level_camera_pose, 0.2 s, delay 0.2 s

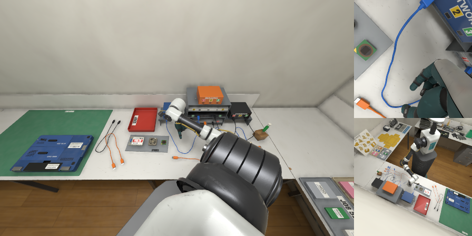R 21 648 425, 17 76 -63, 1 64 77, 16, tips 15 25 125, 15 68 125, 7 44 74, -10 40 66, -22 39 59. Base. Head -50 48. Camera 748, 0 75 67, 100 0 0
R505662356517576437501564577016t500500500i500500500m500500500r500500500l500500500 B500500500 E500500

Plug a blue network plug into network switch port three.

R515663348531560427485579559016l500500499 E501500
